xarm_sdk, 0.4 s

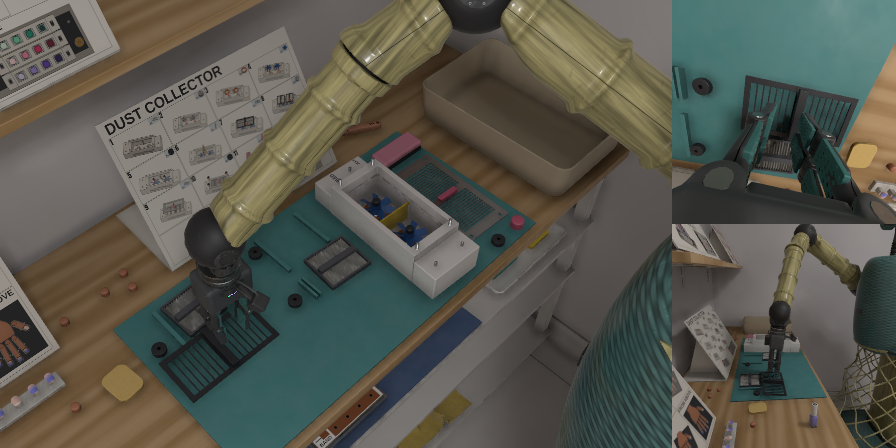R 689 229 81, 8 -1 -100, 13 99 0, 31. Base. Camera 82 604 1124, 45 -47 -76, -73 -69 0
arm.set_servo_cartesian([689.0, 229.2, 81.3, -179.9, 4.5, 172.6])
arm.set_gripper_position(235)
base.move(0.0, 0.0, 0.0)

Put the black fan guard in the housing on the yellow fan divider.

arm.set_servo_cartesian([691.3, 250.7, 58.0, -180.0, 5.1, 177.6])
